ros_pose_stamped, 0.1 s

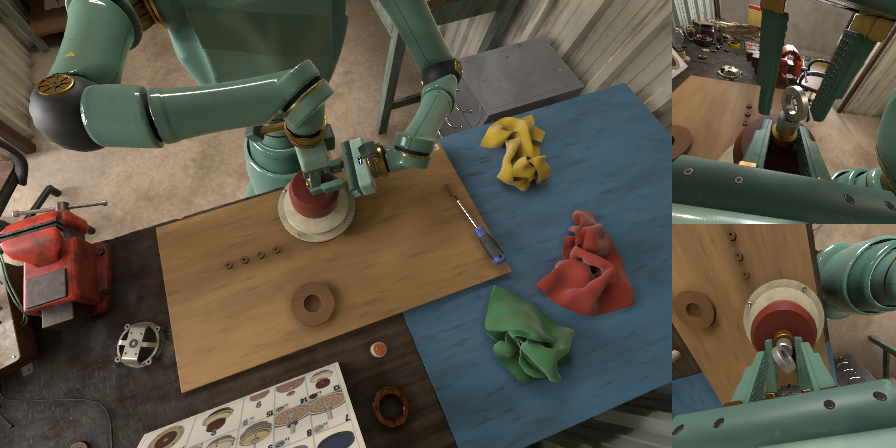R 424 -6 225, -1 0 -100, -100 4 1, 42. L 425 -1 182, -17 -93 -32, -99 17 1, 31. Base. Camera 770 -78 801, -36 13 -93, 34 94 0
right_pose: {position: {x: 0.4245, y: -0.0060, z: 0.2245}, orientation: {x: 0.691, y: -0.723, z: -0.003, w: 0.001}}
right_gripper: {position: 0.0419}
left_pose: {position: {x: 0.4253, y: -0.0013, z: 0.1818}, orientation: {x: 0.523, y: -0.620, z: 0.374, w: 0.449}}
left_gripper: {position: 0.0308}
base: {forward: 0.0000, left: 0.0000, turn_left: 0.000}

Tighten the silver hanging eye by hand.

right_pose: {position: {x: 0.4241, y: -0.0056, z: 0.2240}, orientation: {x: 0.725, y: -0.689, z: -0.003, w: 0.002}}
right_gripper: {position: 0.0069}
left_pose: {position: {x: 0.4251, y: -0.0012, z: 0.1822}, orientation: {x: 0.523, y: -0.620, z: 0.374, w: 0.450}}
left_gripper: {position: 0.0000}
